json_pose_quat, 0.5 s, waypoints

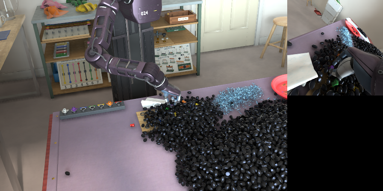R 456 -116 32, -4 -1 -100, 31 95 -2, 5, tips 13 28 104, 13 53 105, 5 37 61, -8 34 54, -18 33 49. Base. Camera 1402 -781 733, -76 42 -49, 52 85 -7
{"arm": {"position": [0.456, -0.116, 0.032], "rotation": [0.020, -0.158, -0.987, 0.008], "gripper": 0.005, "thumb": [0.013, 0.028, 0.104], "index": [0.013, 0.053, 0.105], "middle": [0.005, 0.037, 0.061], "ring": [-0.008, 0.034, 0.054], "little": [-0.018, 0.033, 0.049]}, "base": [0.000, 0.000, 0.000]}

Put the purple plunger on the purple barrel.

{"arm": {"position": [0.456, -0.116, 0.026], "gripper": 0.003, "thumb": [0.013, 0.029, 0.104], "index": [0.013, 0.052, 0.105], "middle": [0.005, 0.037, 0.062]}, "base": [0.001, 0.000, 0.001]}
